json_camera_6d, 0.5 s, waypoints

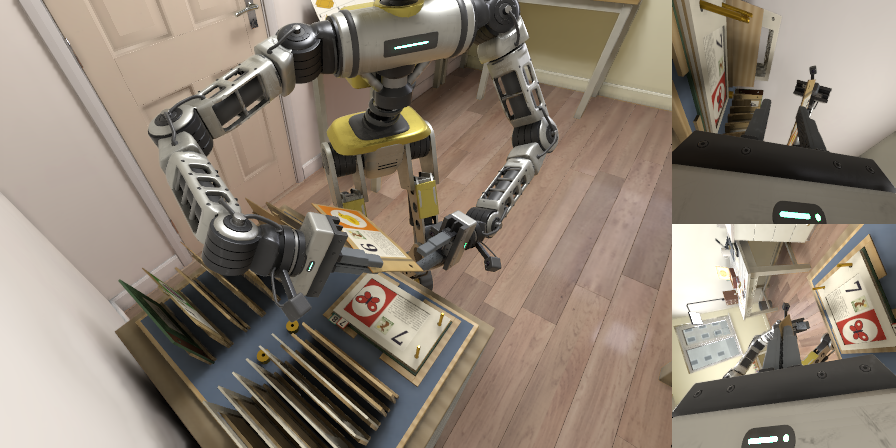R 54 60 525, 88 17 44, -37 81 45, 2. L 161 66 655, -77 33 -55, 11 -77 -62, 36. Base. Camera 642, -7 -70 -71
{"right": {"position": [0.054, 0.060, 0.525], "rotation": [0.280, 0.560, -0.780, -0.374, 0.812, 0.449], "gripper": 0.002}, "left": {"position": [0.161, 0.066, 0.655], "rotation": [0.632, 0.537, -0.559, 0.109, -0.775, -0.623], "gripper": 0.036}, "base": [0.000, 0.000, 0.000]}

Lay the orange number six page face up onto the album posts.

{"right": {"position": [0.059, 0.068, 0.522], "rotation": [0.260, 0.581, -0.771, -0.342, 0.802, 0.489], "gripper": 0.000}, "left": {"position": [0.149, 0.044, 0.635], "rotation": [0.494, 0.595, -0.634, 0.324, -0.802, -0.501], "gripper": 0.036}, "base": [0.000, 0.000, 0.000]}
